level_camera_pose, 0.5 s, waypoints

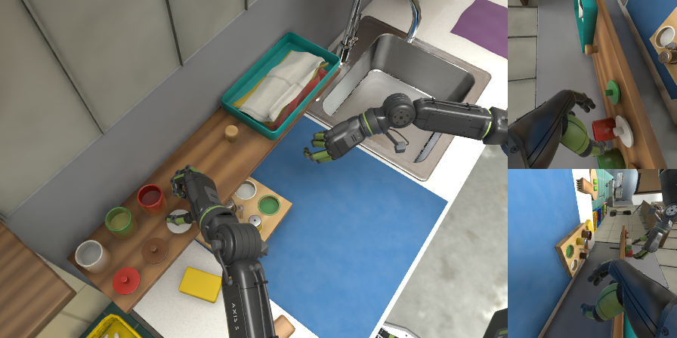R 162 862 542, -61 66 44, -58 0 -81, 43, tips 15 18 125, 24 75 125, 6 76 125, -10 40 66, -21 39 60. L -159 731 328, -79 59 15, -13 7 -99, 66, tips 15 -6 124, 24 -87 126, 6 -87 125, -10 -40 66, -21 -39 59. Base. Camera 1038, 0 88 48, 100 0 0
R541716386439566544442500419043t500500500i500500500m500500500r500500500l500500500 L460683332421559515487507401066t500500500i500500500m500500500r500500500l500500500 B500500500

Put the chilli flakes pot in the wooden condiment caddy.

Rr500500499 L449686334421559515487507401065t500499500m500501500r500500499
